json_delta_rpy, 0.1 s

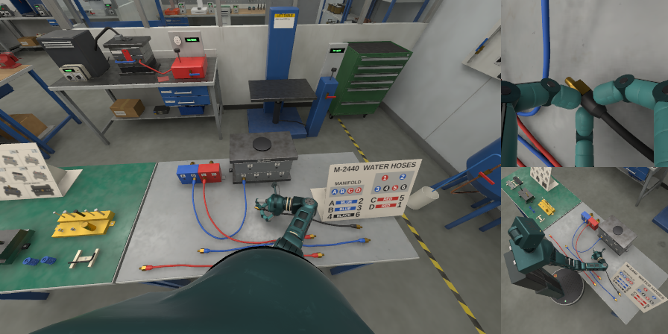R 470 50 38, 4 64 -76, -5 -76 -65, 15, tips 0 -13 134, 16 9 136, -14 8 137. Base. Camera 105 17 819, 61 14 -78, 22 -98 0

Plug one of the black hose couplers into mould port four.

{"arm": {"position": {"x": 1.5, "y": 0.1, "z": 3.6}, "rotation": {"roll": -0.1, "pitch": 0.5, "yaw": -1.0}, "grip": 0.00, "thumb": {"thumb_x": 0.0, "thumb_y": 1.6, "thumb_z": -0.4}, "index": {"index_x": -1.0, "index_y": -1.0, "index_z": -1.0}, "middle": {"middle_x": 1.0, "middle_y": -1.0, "middle_z": -1.0}}}
